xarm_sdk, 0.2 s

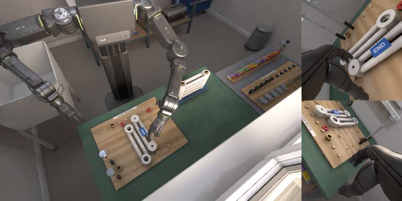R 411 -327 910, 0 0 -100, 85 52 0, 54, tips 12 6 104, 20 73 106, 5 72 105, -9 34 56, -18 33 50. L 643 62 874, 20 7 -98, -35 94 -1, 80, tips 13 7 104, 20 -86 105, 5 -86 106, -8 -34 56, -18 -33 49. Base. Camera 891 -83 1642, -50 21 -84, 36 93 2
right.set_servo_cartesian([411.1, -327.1, 910.4, 179.9, 0.1, 121.6])
right.set_gripper_position(570)
right.move_thumb(12.3, 5.8, 104.5)
right.move_index(19.8, 72.6, 105.6)
right.move_middle(5.3, 72.3, 105.2)
right.move_ring(-8.7, 34.0, 55.7)
right.move_little(-18.3, 32.7, 50.2)
left.set_servo_cartesian([642.6, 62.4, 874.2, -179.7, 12.0, -159.2])
left.set_gripper_position(846)
left.move_thumb(12.6, 7.0, 104.3)
left.move_index(19.9, -85.8, 105.0)
left.move_middle(5.2, -85.8, 105.5)
left.move_ring(-8.4, -33.8, 55.6)
left.move_little(-18.3, -33.5, 49.3)
base.move(0.0, 0.0, 0.0)

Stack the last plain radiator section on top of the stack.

right.set_servo_cartesian([410.5, -327.4, 910.5, 179.8, 0.1, 121.6])
right.move_thumb(12.4, 6.4, 104.5)
right.move_index(19.8, 72.8, 105.6)
right.move_middle(5.3, 72.4, 105.2)
right.move_ring(-8.8, 34.1, 55.7)
right.move_little(-18.0, 32.6, 50.3)
left.set_servo_cartesian([642.1, 62.2, 874.6, -179.7, 12.0, -159.2])
left.set_gripper_position(845)
left.move_thumb(12.6, 6.8, 103.8)
left.move_index(19.8, -84.9, 104.9)
left.move_ring(-8.6, -33.3, 55.2)
left.move_little(-18.0, -33.5, 49.1)
base.move(2.0, -9.0, -5.4)
